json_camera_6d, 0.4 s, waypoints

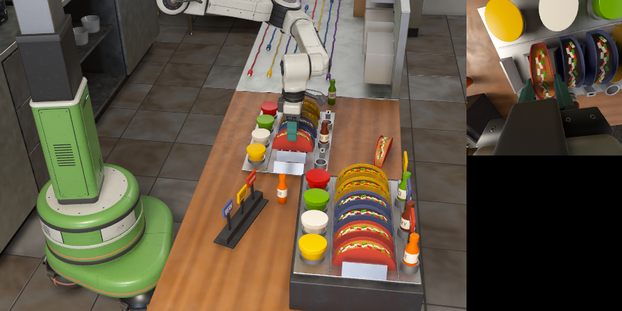R 183 -69 1852, 4 82 57, 21 -56 80, 37. Base. Camera 1917, -4 -82 -57
{"arm": {"position": [0.183, -0.069, 1.852], "rotation": [-0.977, -0.089, 0.195, 0.211, -0.563, 0.799], "gripper": 0.037}, "base": [0.000, 0.000, 0.000]}

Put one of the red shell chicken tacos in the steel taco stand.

{"arm": {"position": [0.184, -0.061, 1.858], "rotation": [-0.977, -0.088, 0.195, 0.210, -0.562, 0.800], "gripper": 0.036}, "base": [0.000, 0.000, 0.000]}
